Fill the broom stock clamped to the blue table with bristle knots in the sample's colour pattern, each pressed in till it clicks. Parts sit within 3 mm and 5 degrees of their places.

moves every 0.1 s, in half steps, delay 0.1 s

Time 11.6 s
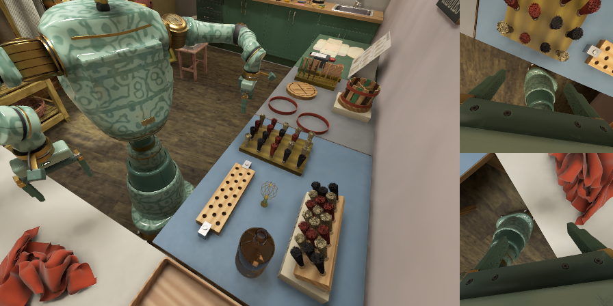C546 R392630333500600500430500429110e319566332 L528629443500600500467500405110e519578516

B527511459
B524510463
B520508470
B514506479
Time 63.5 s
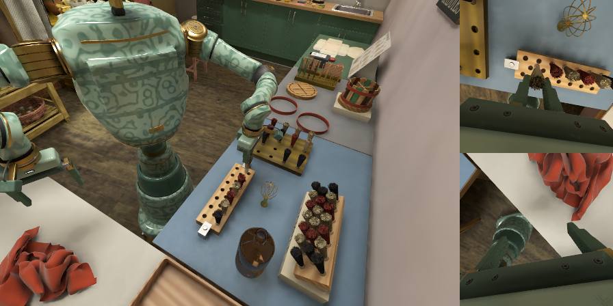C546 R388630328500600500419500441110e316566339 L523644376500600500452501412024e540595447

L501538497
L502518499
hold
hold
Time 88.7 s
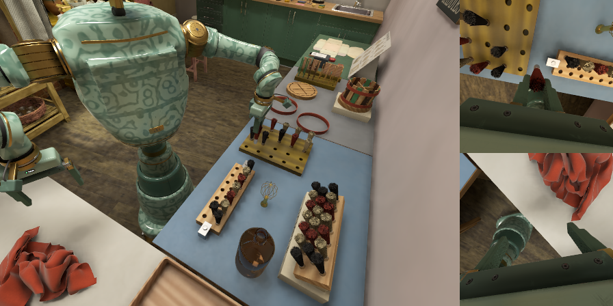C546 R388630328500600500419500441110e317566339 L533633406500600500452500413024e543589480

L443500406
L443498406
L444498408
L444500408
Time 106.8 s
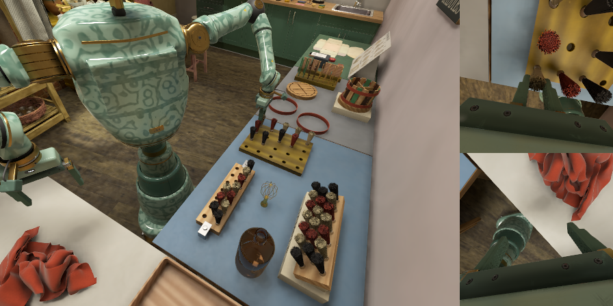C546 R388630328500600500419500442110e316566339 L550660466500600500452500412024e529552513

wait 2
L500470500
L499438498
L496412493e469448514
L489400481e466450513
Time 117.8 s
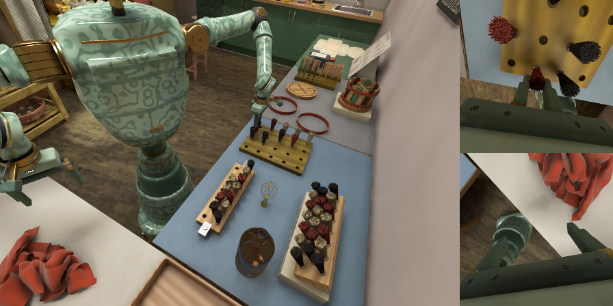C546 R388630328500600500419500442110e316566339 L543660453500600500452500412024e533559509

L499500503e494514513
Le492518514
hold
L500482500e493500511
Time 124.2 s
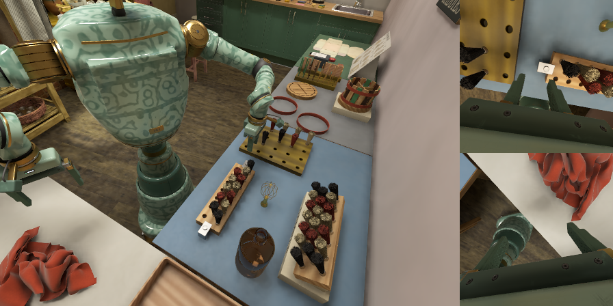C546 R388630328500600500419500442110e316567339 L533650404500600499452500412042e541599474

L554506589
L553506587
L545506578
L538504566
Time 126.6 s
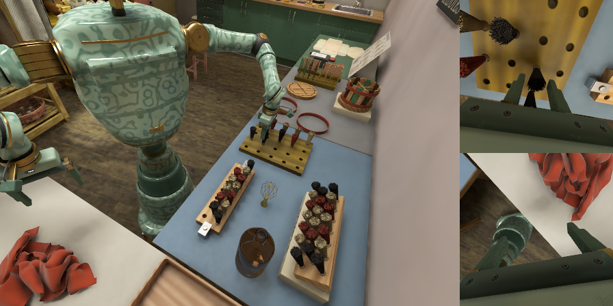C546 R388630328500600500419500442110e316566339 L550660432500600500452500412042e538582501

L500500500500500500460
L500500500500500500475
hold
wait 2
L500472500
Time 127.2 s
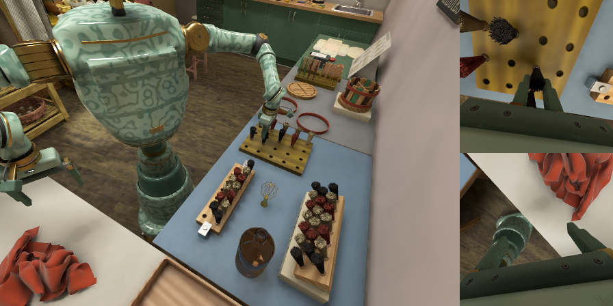C546 R388630328500600500419500442110e316566339 L550660432500600500452500412024e538582501

L500440500
L494414494
L488402486
L473408465
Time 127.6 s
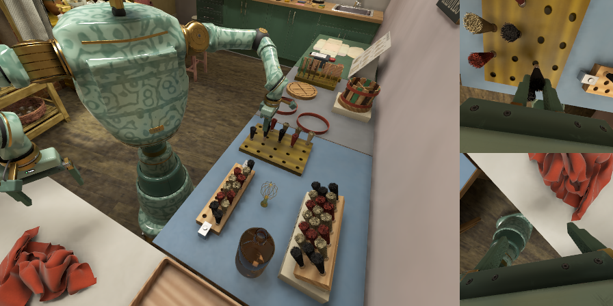C546 R388630328500600500419500442110e316566339 L549647431500600500452500412024e537577502

L460426442
L449456421
L443482410
L439496406
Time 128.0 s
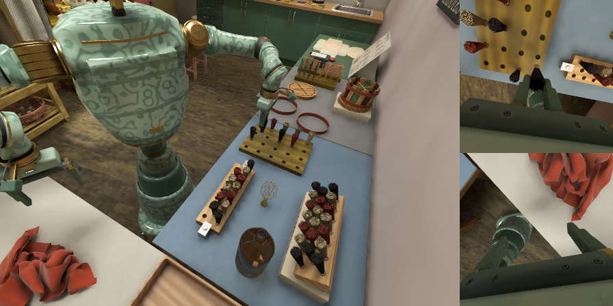C546 R388630328500600500419500442110e316566339 L540633418500600500452500412024e541583494

L439498406
L439500406
L440504408
L445524414e485534402
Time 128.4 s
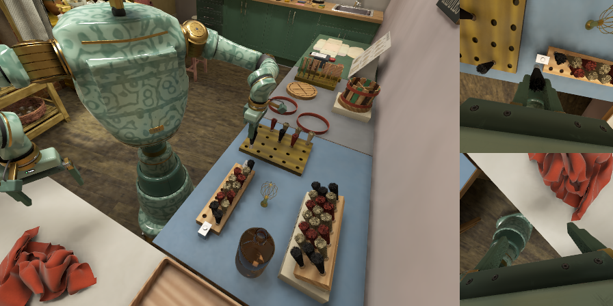C546 R388630328500600499419500442110e317566339 L527633398500600500452500412024e543592470

L456546424e474548420
L474564448e470556453
L491572473
L500560488
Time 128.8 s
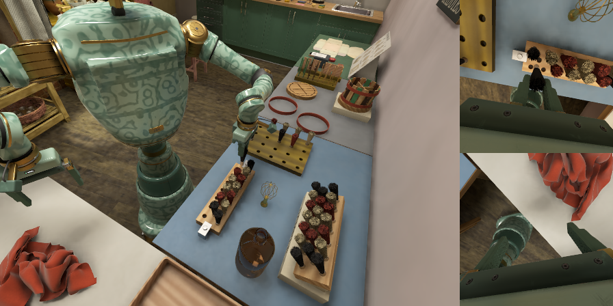C546 R388630328500600500419500441110e316566339 L519644384499600501452500412024e539601453

L502542496499500498500
L502522499
hold
hold
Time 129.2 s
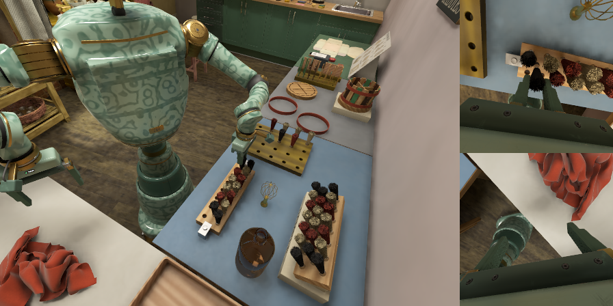C546 R388630328500600500419500442110e316566339 L519652383500600500452500412024e536607453

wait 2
L500508500
L500516500
L500518500
L500516500
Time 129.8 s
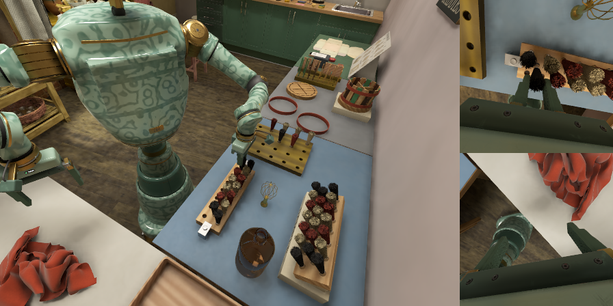C546 R388630328500600500419500442110e316566339 L519653383500600500452500412024e535608453

L500524500
L500532500
L500530500
L498522501e489520504
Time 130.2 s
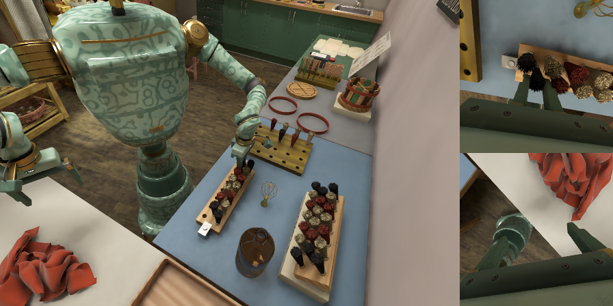C546 R388630328500600500419500442110e316566339 L519659383500600500452500412024e534611453

L497524499
L497522499500502500500
L498510501
L498496501
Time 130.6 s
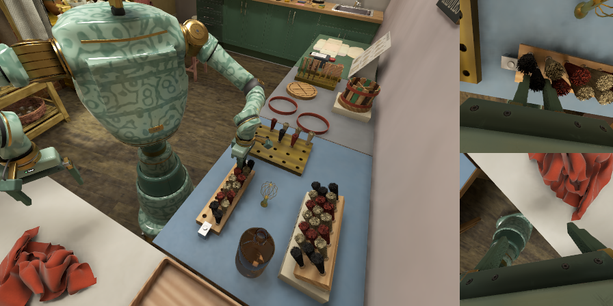C546 R387630329500600499419500441110e317566339 L520659383500600500452500412024e533612454

L497494499
hold
hold
hold
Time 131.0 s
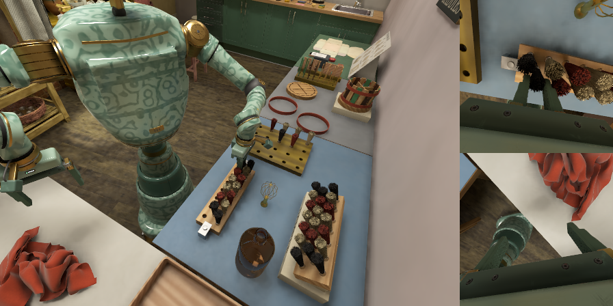C546 R388630328500600500419500442110e316566339 L520659383500600500452500412024e533612454

L497494499500500500510
L497494499500500500506
hold
hold
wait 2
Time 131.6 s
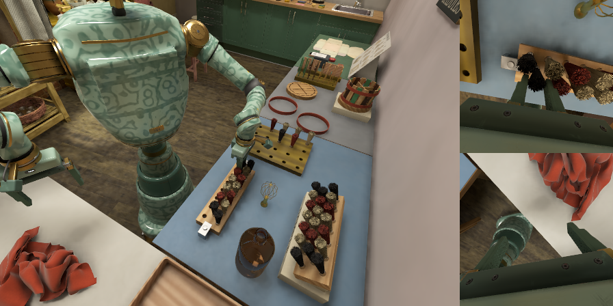C546 R388630328500600500419500442110e316566339 L519658383500600500452500412030e533612454

L499494503
L502468508
L506444522500500500512
L513452555
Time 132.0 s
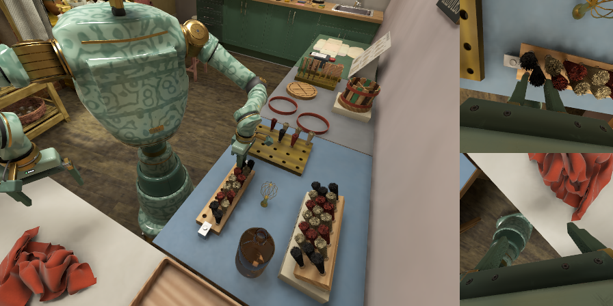C546 R388630328500600500419500442110e316566339 L520654384500600499452500412036e534610454

L522476586
L527496602e512480604
L529506606e503478609
L529508606e498464612
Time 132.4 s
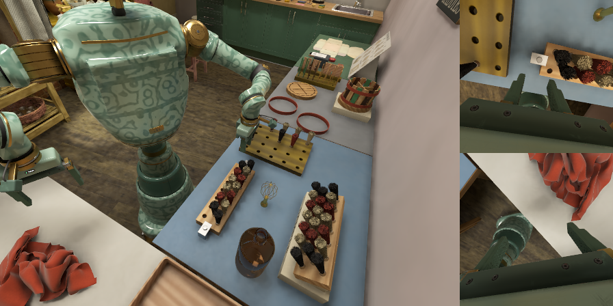C546 R388630328500600500419500441110e316566339 L525649401500600499452499412042e539603470

L529508606503500501500e495448611
L529508606
L527510602
L525506592
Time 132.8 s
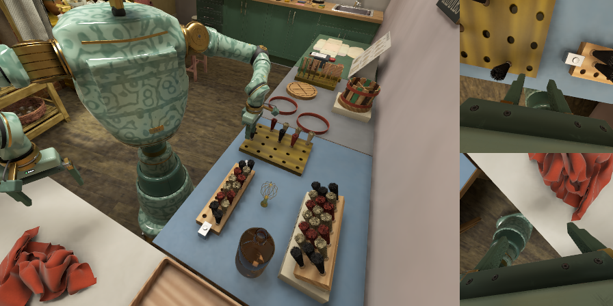C546 R388630328500600500419500442110e316567339 L531651424500600500452500412042e538592494

L521504576
L516502555
L510502538
L505500520
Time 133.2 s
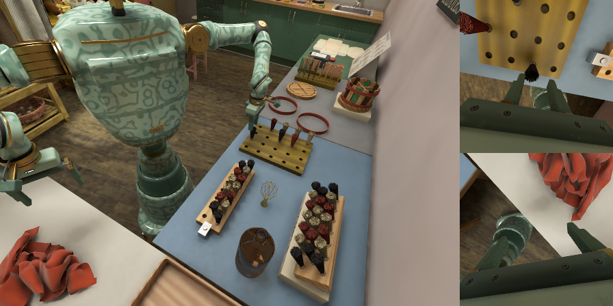C546 R388630328500600500419500442110e316566339 L535652438501600500452500412042e536571506

hold
hold
L500500500
L500504500
L500520500
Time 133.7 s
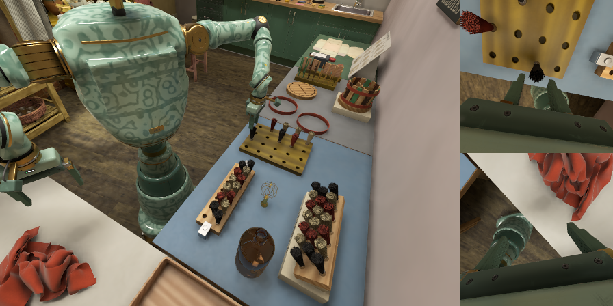C546 R388630328500600500419500442110e316566339 L536652440500600500452500412042e535567507

L503536501
L503538501
L500528500
L498514501
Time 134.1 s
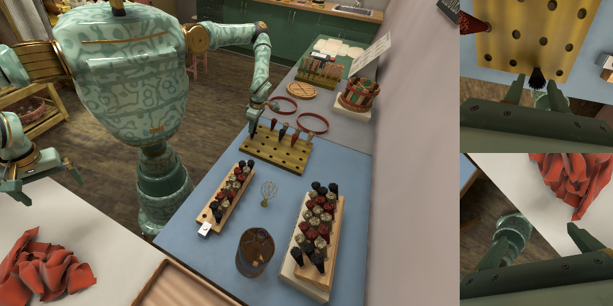C546 R388630328500600500419500441110e316566339 L536659440500600500452500412042e536572506

L498504501
L500500500
L500500500500500500460
L500500500500500500460
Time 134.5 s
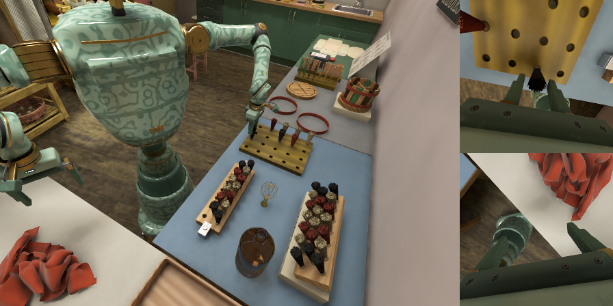C546 R388630328500600500419500442110e316566339 L536660440500600500452500412042e536573506

L500500500500500500467
hold
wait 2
L500472500
L499440498
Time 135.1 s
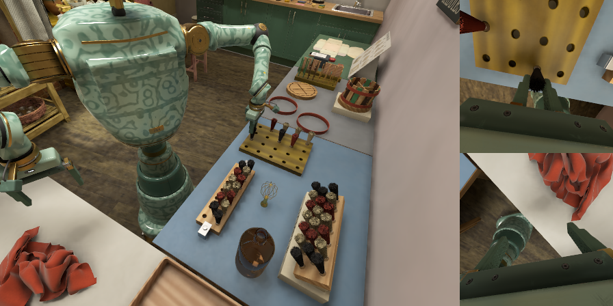C546 R388630328500600500419500442110e316566339 L536660440500600500452500412024e536573506

L495414496
L489404485
L478410462
L468426440501500502500
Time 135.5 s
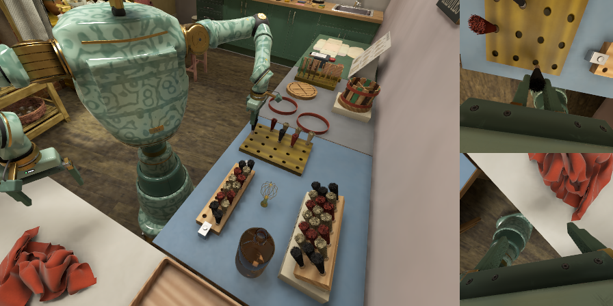C546 R388630328500600500419500442110e316566339 L535644438501600500452500412024e535564507

L459456422e525646432
L456482408e526640393
L452494398
L450498397
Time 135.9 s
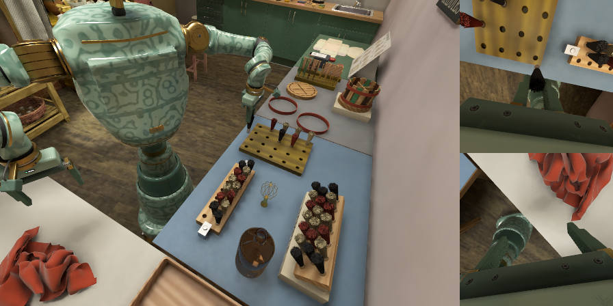C546 R388630328500600499419500441110e317566339 L527633423499600500452500412024e539588494

L449500400
L450498402497500499500
L450498402
L450500402
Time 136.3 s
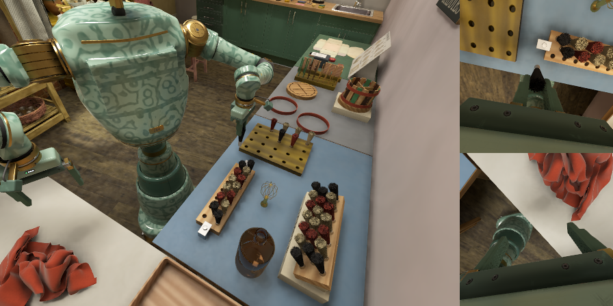C546 R388630328500600500419500442110e317566339 L516633401500600501452501412024e542597467

L449500400e485488391
L451500399
L452498401
L450500402
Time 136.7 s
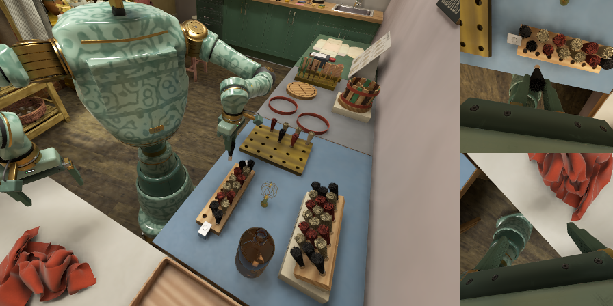C546 R388630328500600500419500442110e317566339 L506633380500600501452501413024e538595442

L450500402e448504406
L451500399e439506411
L451500399e432504415
L452504401e426504420
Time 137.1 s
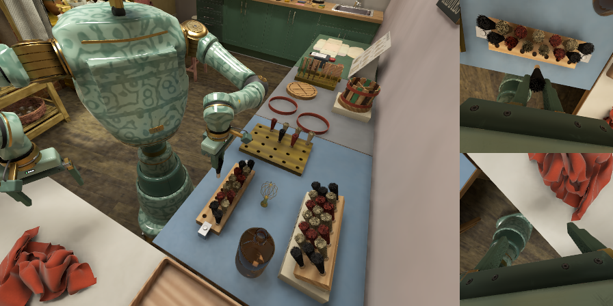C546 R388630328500600500419500442110e317566339 L495633359500600501452501413024e527595421

L457526409496500500500e420520433
L466548421
L481566447
L495574471
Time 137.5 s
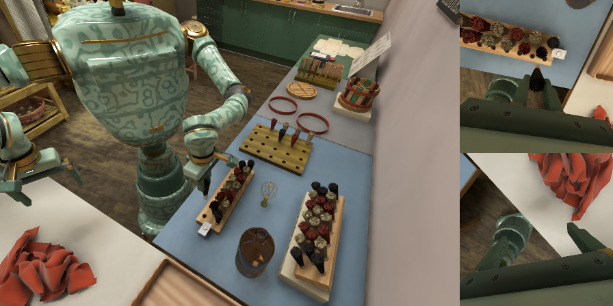C546 R388630328500600500419500442110e317566339 L485638340500600501451501413024e511597406

L502564487
L504544495
L504524500
hold
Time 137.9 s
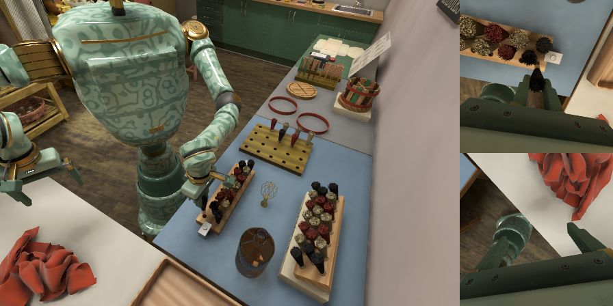C546 R388630328500600500419500441110e316566339 L484650335500600500452500413024e504603405

hold
hold
hold
L501508502
L501516502
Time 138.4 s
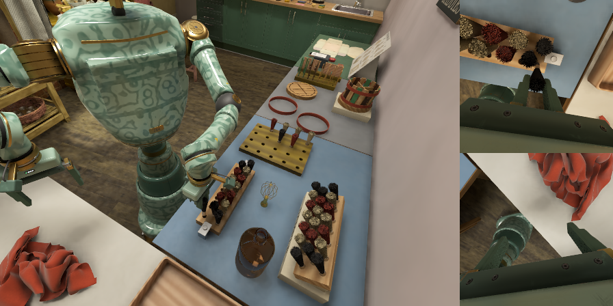C546 R388630328500600500419500442110e316566339 L485652335500600500452500413024e504604405

L501518502
L499518503
L498524501
L500532500
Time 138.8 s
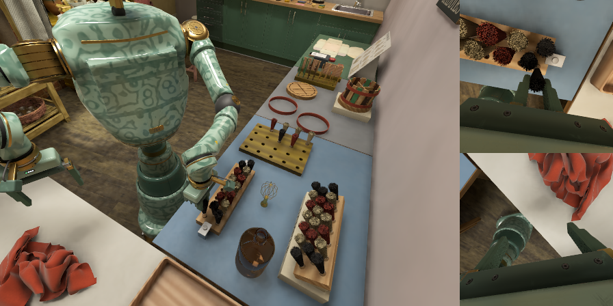C546 R388630328500600500419500442110e316566339 L485655336500600500452500412024e504605406

L500530500
L500522500
L499522503
hold
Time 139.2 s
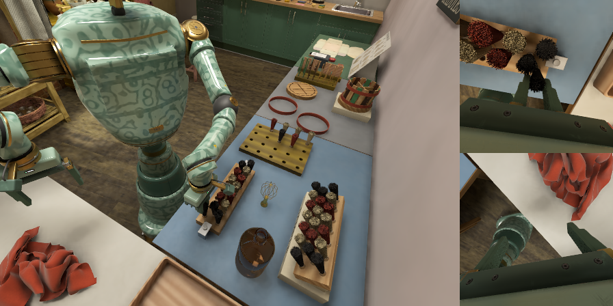C546 R388630329500600499419500441110e317566339 L485659335500600500452500412024e502606406

L499508503
L499496503
L499492503
hold
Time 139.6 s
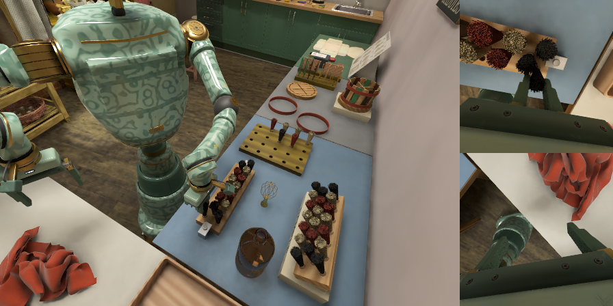C546 R388631328500600500419500442110e316566339 L485659335500600500452500412024e503607406

hold
hold
L498492504500500500510
L498492504500500500506
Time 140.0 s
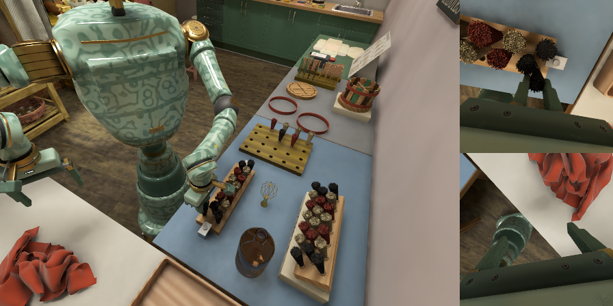C546 R388630328500600500419500442110e316566339 L485659335500600500452500412024e503607406

hold
hold
L503494501
L506466506
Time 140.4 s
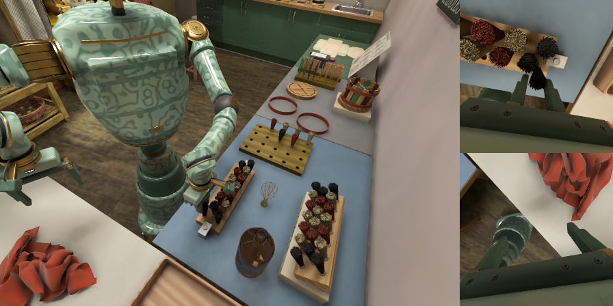C546 R388630328500600500419500442110e316566339 L485658336500600500452500412030e503606406

L514440520500500500512
L538448550
L557472578
L569494592e576516579
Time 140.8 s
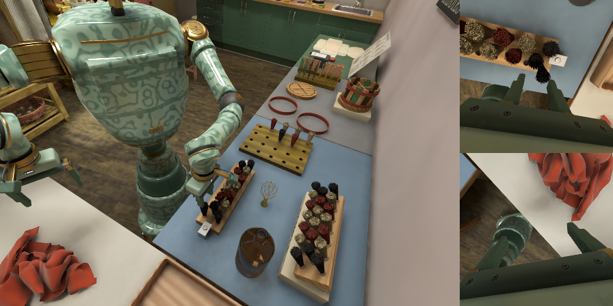C546 R388630328500600500419500441110e316566339 L488649340500600500452500413042e510604409

L571500591e570516584
L569504592e563510588
L570504593e558504591
L572502592e550500594
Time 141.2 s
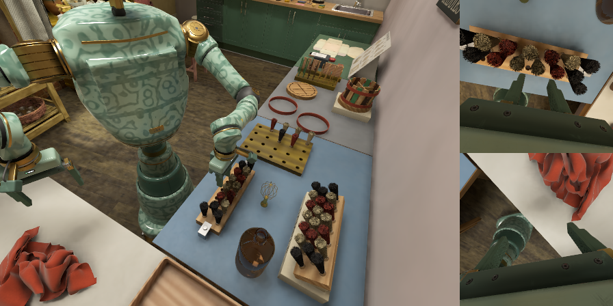C546 R388630328500600500419500442110e316566339 L503649359500600499452499412042e525607427

L572504592e544500595
L571504591e537496596
L569504592e529492599
L571502591e522488598
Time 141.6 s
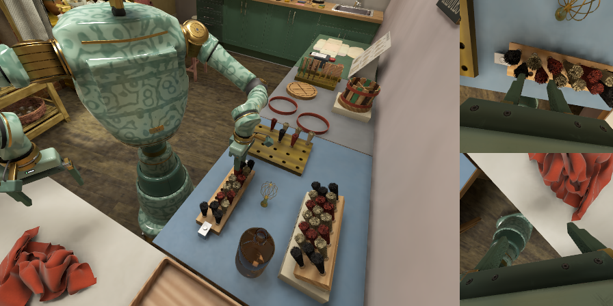C546 R388630328500600500419500442110e316567339 L519649378500600499452499412042e535607448

L571502591e517484597
L570504589e513480594
L570504589e508476593
L570502589e503470589
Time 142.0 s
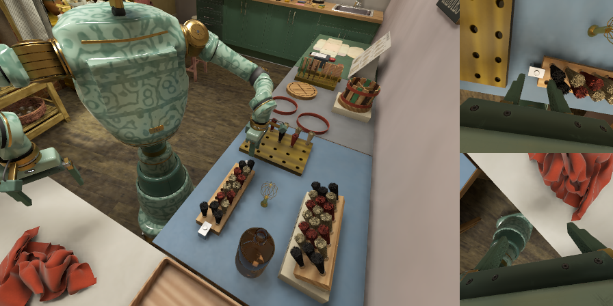C546 R388630328500600500419500442110e316566339 L534650397500600499452499412042e539604469

L570500589e498464584
L570502589
L569504587
L569502587
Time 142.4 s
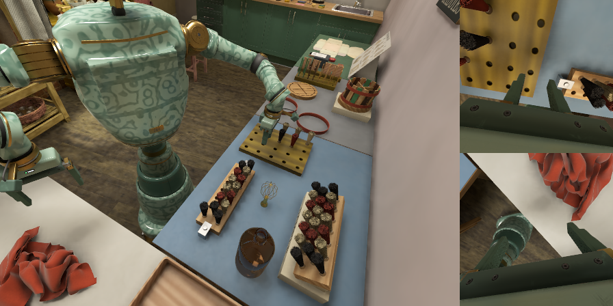C546 R388630328500600500419500441110e316566339 L549651416500600499452499412042e538597488

L569502587
L571502586
L571502586
L564500578
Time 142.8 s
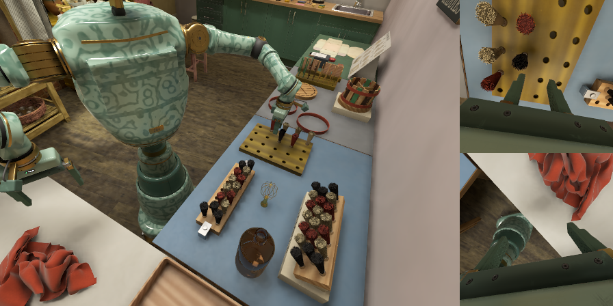C546 R388630328500600500419500442110e316566339 L565652435500600499452499412042e537583501

L553500567
L538500550
L526500533
L513500515
